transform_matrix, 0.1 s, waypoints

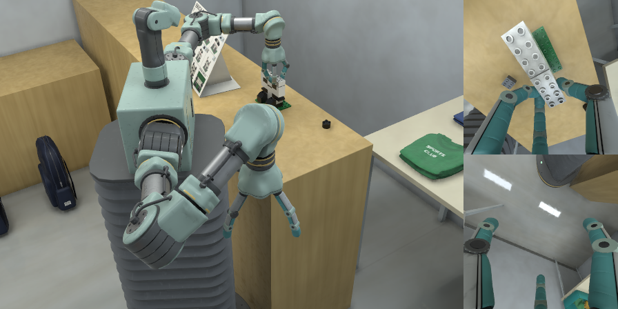R 277 -442 1291, 0 0 -100, 89 46 0, 142, tips 0 -82 147, 71 41 147, -71 41 147. L 388 556 1078, 3 1 -100, 87 50 3, 18, tips 0 36 146, 5 -5 144, -5 -5 144. Base. Camera 240 -1233 2048, -2 80 -59, 100 -2 -5
right matrix: -0.463 0.886 0.002 0.277 0.886 0.463 0.004 -0.442 0.002 0.003 -1.000 1.291; gripper: 0.142; thumb: 0.000 -0.082 0.147; index: 0.071 0.041 0.147; middle: -0.071 0.041 0.147
left matrix: -0.500 0.866 0.026 0.388 0.866 0.500 0.008 0.556 -0.006 0.026 -1.000 1.078; gripper: 0.018; thumb: 0.000 0.036 0.146; index: 0.005 -0.005 0.144; middle: -0.005 -0.005 0.144
base: 0.000 0.000 0.000

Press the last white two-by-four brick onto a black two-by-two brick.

right matrix: -0.474 0.880 0.008 0.277 0.880 0.474 0.005 -0.441 0.000 0.010 -1.000 1.291
left matrix: -0.500 0.866 0.022 0.387 0.866 0.500 0.006 0.555 -0.006 0.022 -1.000 1.070; gripper: 0.025; thumb: 0.000 0.007 0.134; index: -0.023 0.013 0.118; middle: 0.023 0.014 0.118
